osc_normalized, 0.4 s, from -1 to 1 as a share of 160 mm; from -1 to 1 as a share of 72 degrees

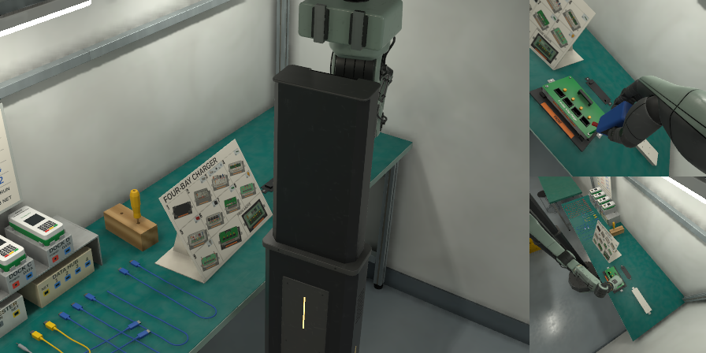R 659 253 226, 2 -1 -100, -15 99 -1, 35, tips 15 27 149, 31 80 150, 9 84 149, -14 52 67. Base. Camera -1446 -547 1428, 75 39 -53, 47 -88 0

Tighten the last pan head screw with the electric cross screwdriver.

[-0.010, -0.002, 0.015, -0.003, 0.003, 0.237, 0.65, 0.006, -0.005, 0.003, -0.003, -0.008, -0.005, 0.000, 0.000, 0.000, 0.000, 0.000, 0.000, 0.000, 0.000, 0.000]
